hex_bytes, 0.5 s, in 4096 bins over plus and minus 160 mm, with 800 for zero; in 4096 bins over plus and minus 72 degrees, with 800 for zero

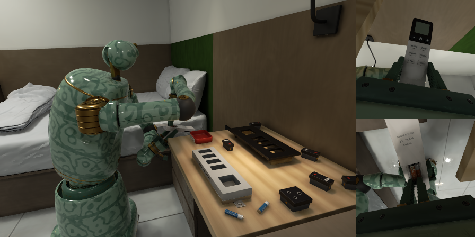R -56 349 986, -24 97 -8, 35 1 -94, 9. L -43 386 987, 75 -59 29, -36 0 93, 51. Base. Camera 718, -1 31 95, 100 5 0

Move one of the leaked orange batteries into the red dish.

86BACF5F38028ED7F9FFF800800800800800800A02800800800
